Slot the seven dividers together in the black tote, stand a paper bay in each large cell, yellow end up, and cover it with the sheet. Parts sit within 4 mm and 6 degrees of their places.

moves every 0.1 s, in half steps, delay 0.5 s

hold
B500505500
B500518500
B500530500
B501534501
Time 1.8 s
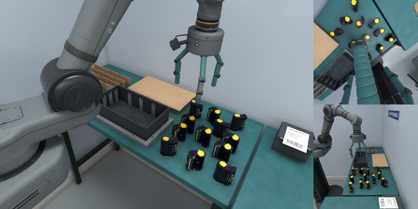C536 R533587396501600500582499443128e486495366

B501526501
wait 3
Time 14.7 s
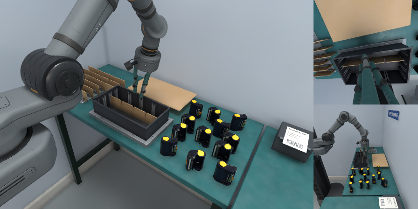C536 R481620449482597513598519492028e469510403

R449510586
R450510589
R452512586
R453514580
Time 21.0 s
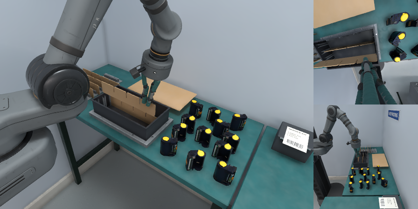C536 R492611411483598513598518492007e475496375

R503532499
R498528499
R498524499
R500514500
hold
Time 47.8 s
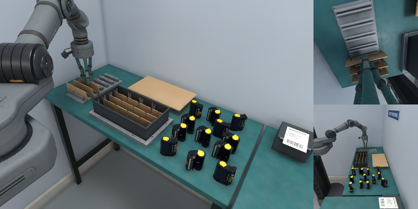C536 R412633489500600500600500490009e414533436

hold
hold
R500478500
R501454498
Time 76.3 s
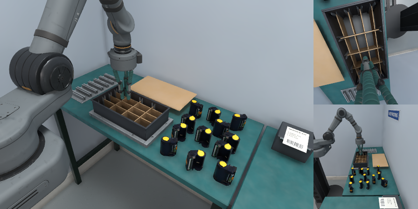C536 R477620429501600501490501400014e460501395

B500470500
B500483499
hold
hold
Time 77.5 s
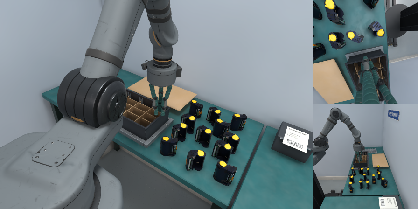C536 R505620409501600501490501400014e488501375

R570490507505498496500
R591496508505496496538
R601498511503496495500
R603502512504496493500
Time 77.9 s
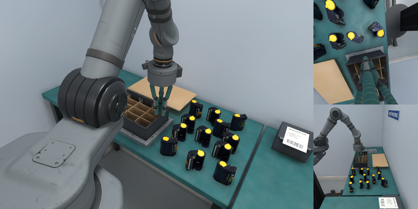C536 R505620409501600501490501400014e489501375

R601502511506496494500
R603502509506496494500
R603504509504498493500
R603506512506496492500
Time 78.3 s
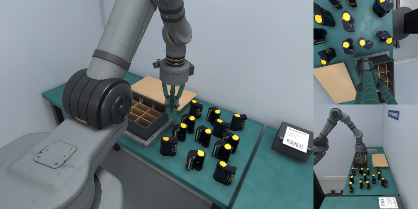C536 R522618411503600503492504400016e499504373

R602504513506496492500
R601504511507496493500
R601504511506496494500
R601504511504498493500
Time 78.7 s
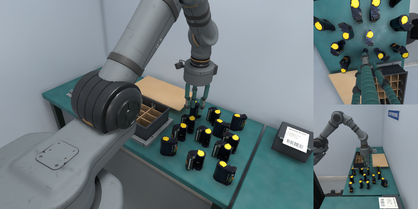C536 R544619413507600507495507400049e512510372

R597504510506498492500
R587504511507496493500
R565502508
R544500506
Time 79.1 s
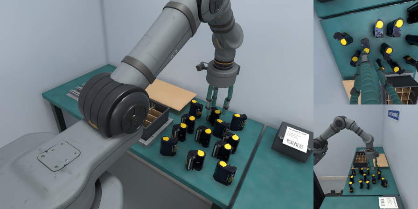C536 R566620415511599511499511401052e524519371

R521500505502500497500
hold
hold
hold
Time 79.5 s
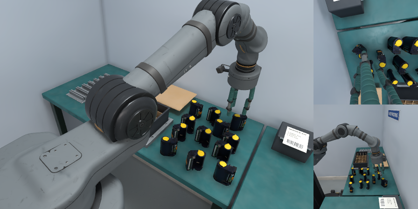C536 R587621417514598514501514401052e534531370

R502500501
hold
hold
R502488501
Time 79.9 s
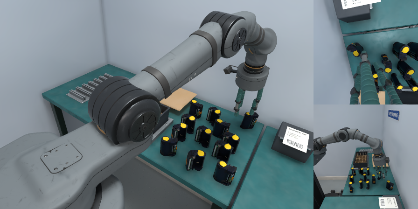C536 R590621417516598515502515401052e536533369

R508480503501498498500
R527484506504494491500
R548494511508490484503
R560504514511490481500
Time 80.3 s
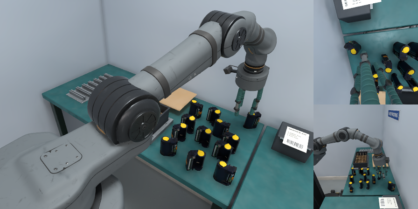C536 R590621418516598515502515401052e536533369

R562510515512490479500
R547508513510490482500
R532506507505494489500
R515502503503498495500
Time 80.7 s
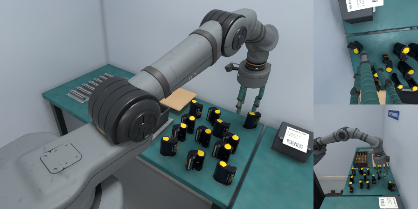C536 R595617419521596519507517402052e536533368

R506500502
hold
hold
hold
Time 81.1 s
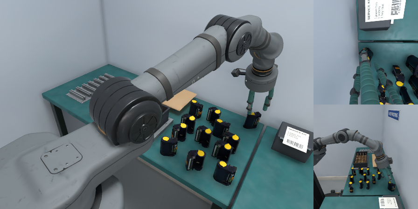C536 R605619421531592526515522404055e539536367

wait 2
R499514502
R497528501
R498540499
R500542500500502500500
R500536500
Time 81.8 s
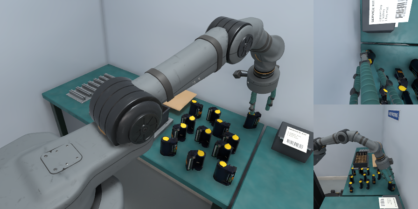C536 R606619422531591527516523404055e539536367

R500526500
R501514498
hold
hold
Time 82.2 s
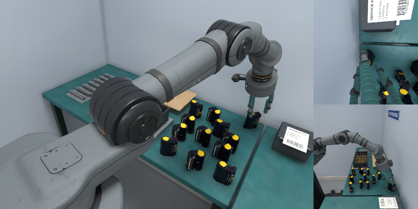C536 R606626422531591527515523404055e540540368

R500498500500500500480
hold
hold
hold
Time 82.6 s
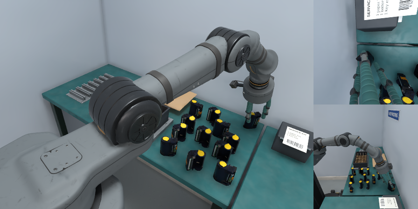C536 R606630422531591526515523404055e540542368

hold
hold
hold
R500502500500500500494
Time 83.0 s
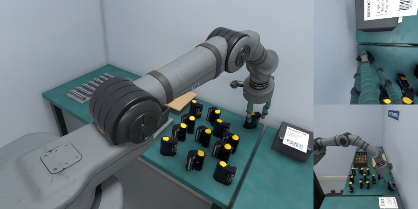C536 R606630422531591526515523404041e540542368

hold
hold
hold
hold
R497480501
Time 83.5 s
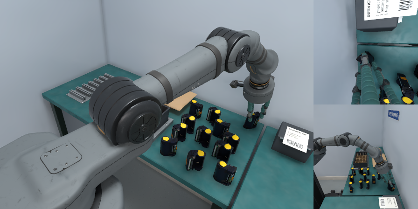C536 R606630422531591526515523404039e540542368

R493458500
R474432502500506500500
R451422501499512502500
R427430504496516502500
R412446501496520502500
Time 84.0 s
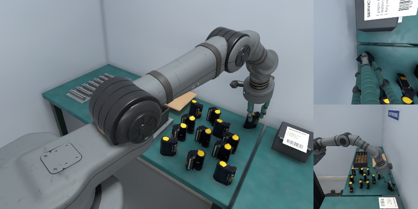C536 R606629422531591526515523404039e540541368

R402462502498522503500
R398472501498522503500
R397480503498524503500
R395484502496524502500
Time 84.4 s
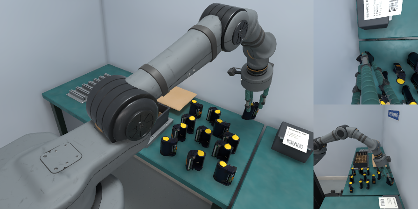C536 R594613422533591523506523403039e531525369

R395490502496524502500
R395492502496524502500
R395494502497524501500
R395494502497524501500
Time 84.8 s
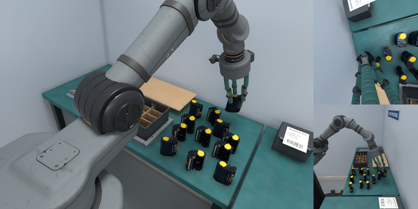C536 R575607422535592519491523403039e514512372

R393494500497524501500
R395494502498524499500
R395496502498524499500
R395496502498524499500
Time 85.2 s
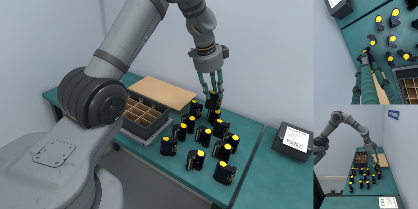C536 R553605423536592511474522406039e496505375

R395498502498524499500
R398498501499524497500
R402502502499522497500
R412506501499520497500
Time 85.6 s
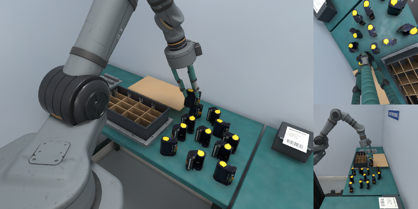C536 R527604423538592503456521413039e479503378

R436510502500514500500
R461512500500508500500
R484508499500504500500
R496502499500502500500
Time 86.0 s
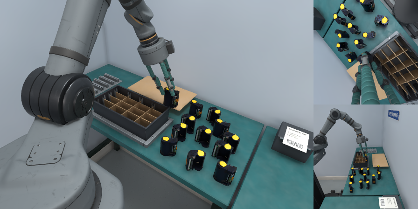C536 R506604423540592496442522422039e464502380

R500500500
hold
hold
hold
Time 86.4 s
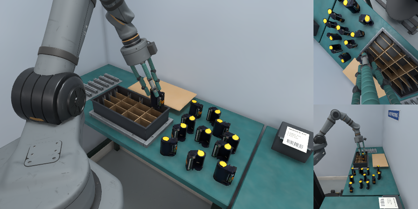C536 R498606423541591494438523425039e458504382

hold
R499518502
R499540502
R499558502
R502566501502500501500
R506564499503500507500
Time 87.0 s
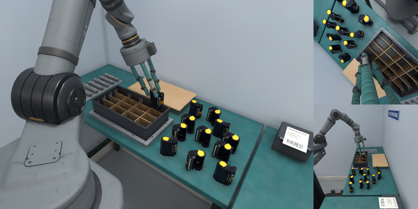C536 R498606423540591494438523425039e458504382

R508556496502498511500
R508544496
R506532499501500506500
R504516498
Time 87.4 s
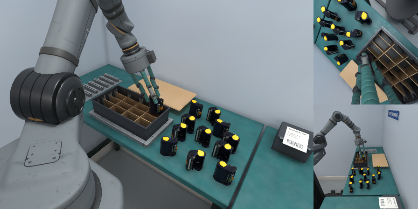C536 R498619424540592494437522425039e459509387

hold
R503500495
hold
R502500497500502500510
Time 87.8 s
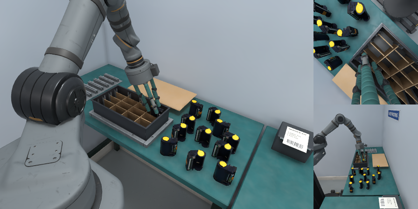C536 R499628424534594495437519425039e463514390

R502500497500502500508
hold
hold
R499498502
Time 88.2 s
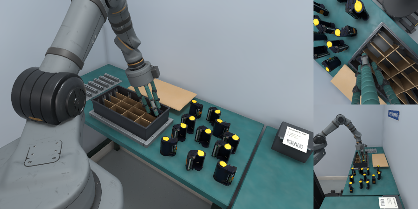C536 R499628424534594496437520425039e463514390

R493484503
R492468502
R502466501499496502500
R524474504498492503500
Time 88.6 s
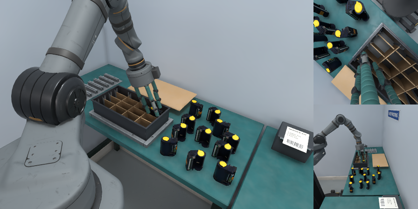C536 R500628423534594495436520425047e464514390

R559482506497486508500
R586488508497480512505
R600492510497476515500
R603494509498474513500
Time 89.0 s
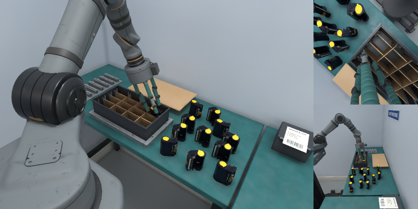C536 R500622423534594496438519424047e463511388

R601496508498474513500
R601496508500474514500
R601498508501474513500
R603498509502474511500
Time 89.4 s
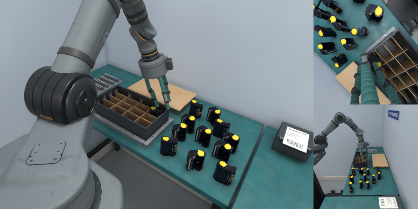C536 R518620425526596498449512415052e477511387

R600500510502474511500
R600502510504474512500
R595504509504474512500
R589508507503476509500
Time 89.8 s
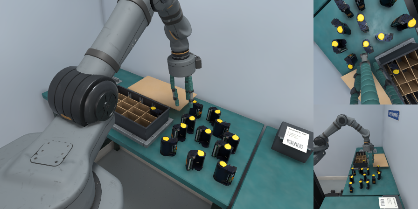C536 R540619427517599500465506407052e497515385

R563512507504482505500
R537514506503490502500
R515506506
hold
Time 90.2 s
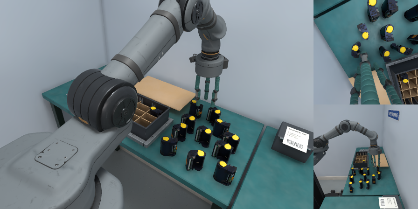C536 R561619428507600503482505402052e517528382

hold
hold
hold
hold
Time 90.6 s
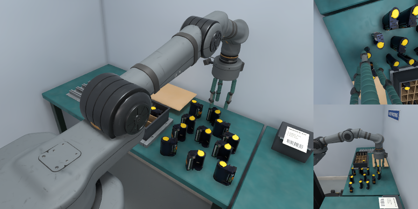C536 R568622429505600505489505401052e526540381

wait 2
R500516500
R499532502
R499536502
R502528501
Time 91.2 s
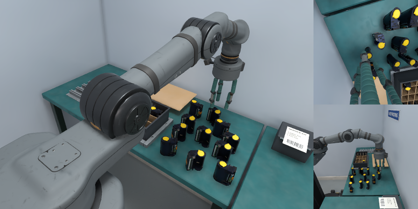C536 R568621429505600505488506401052e526540381

R500516500
hold
hold
R500500500502500501480
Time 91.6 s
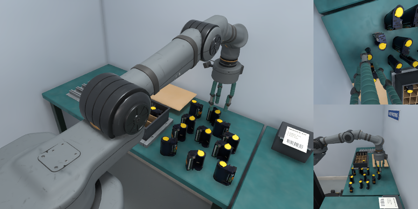C536 R568627429505600505489506401052e526543382

R500500500
hold
hold
hold
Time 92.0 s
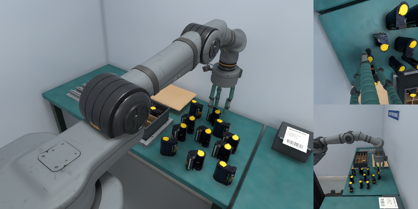C536 R568629429505600506489506401052e526544382

hold
hold
R500500500500500500492
hold
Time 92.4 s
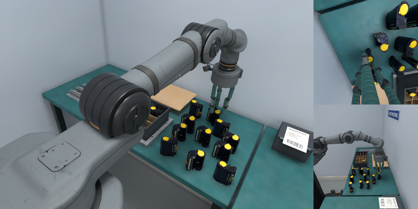C536 R568629429505600506488507401038e526543381

hold
hold
hold
R498478499
R497454498
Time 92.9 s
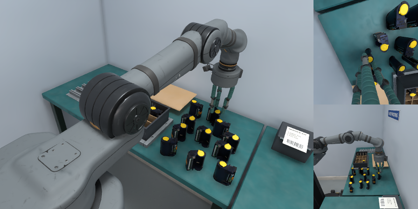C536 R568629429505600506488507401037e526543381

R487426498500498500500
R473412497498496499500
R452410499498492499500
R434422501499488502500
R416446503499486502500
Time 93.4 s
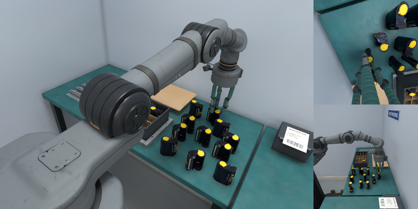C536 R568624429505600506489507401037e526540381

R403470504497484501500
R395488509497482501500
R394500510499482502500
R396504512499482502500
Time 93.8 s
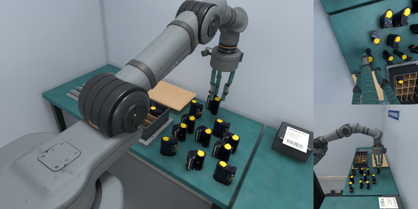C536 R561608429506600507493507401037e518523379

R397504510499482502500
R394504510500482500500
R394504510500482500500
R396504512499482502500e447484503
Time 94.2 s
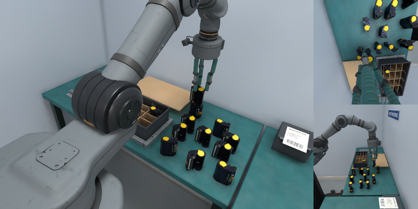C536 R537602431504600507507507400037e504511379

R398504511499482502500e451488505
R403506507499482502500e449490504
R411504507500484500500e452492504
R432502507500488500500
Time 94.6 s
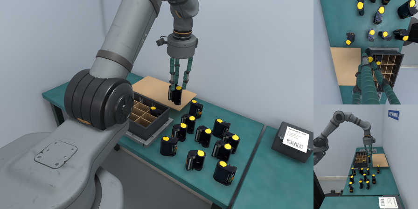C536 R517603433504600508519507402037e490505379

R458500505500494500500
R482500502
R494500501
R500500500
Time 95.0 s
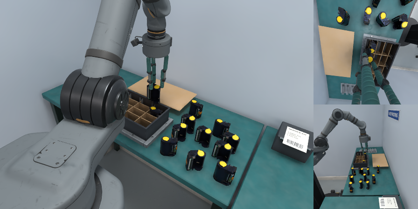C536 R495604435502600507532506405037e479502380

hold
R500500500500498500500
hold
hold
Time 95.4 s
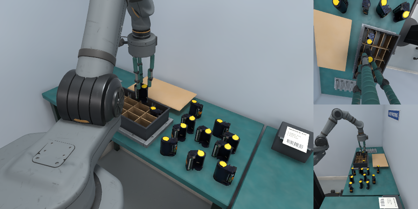C536 R487604436503600508536506407037e475502381

hold
R503518499
R503540499
R503560499499502502500
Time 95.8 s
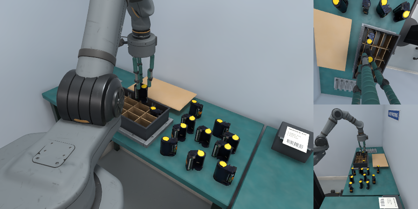C536 R487605436502600508537506407037e476502381

R501568498
R501570498
R498564499
R498550499
R500534500
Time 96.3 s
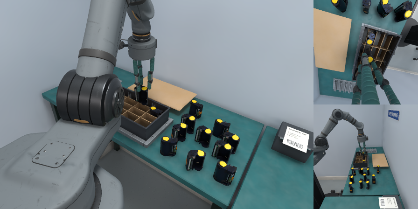C536 R487610436502600507536506407037e477505384

R501516498
hold
hold
hold
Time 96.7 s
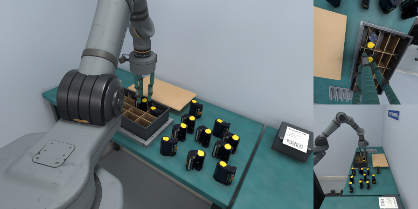C536 R487626436502600507536506407037e478512390

R500500500500500500510
R500500500500500500507
hold
hold
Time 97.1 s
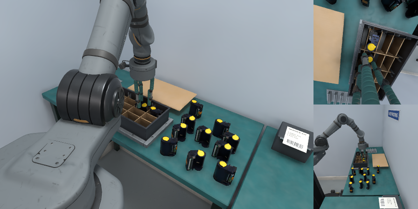C536 R487628436502600507536506407037e478513390

R500498500
R502480501500498500500
R509460501500496500507
R532456502499486497500
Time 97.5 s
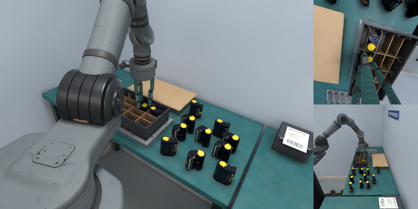C536 R487628436502600507536506407044e478513390

R560466504499476497500
R578482507498468499500
R588498506497464498500
R589506504498462496500
